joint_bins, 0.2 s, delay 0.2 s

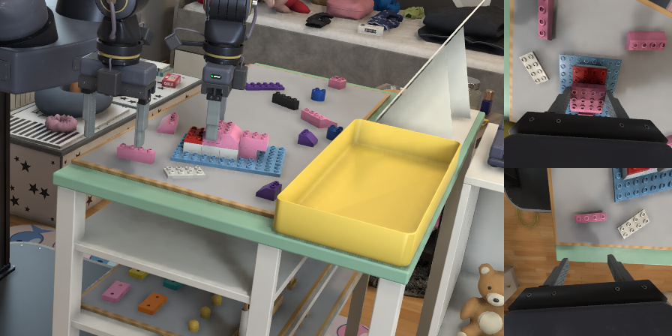R joints 19 30 -1 115 -36 34 -88, 391 -346 76, 0 0 -100, 99 14 0, 74. L joints -19 78 34 67 -57 66 -98, 486 -158 59, 1 0 -100, -26 97 0, 63. Torso joints 534. Base. Camera 1007 -1461 545, -30 88 -37, 92 36 12

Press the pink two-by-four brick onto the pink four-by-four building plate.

128 128 128 128 128 128 128 171 127 125 129 129 130 131 128 122 128 128 128 128
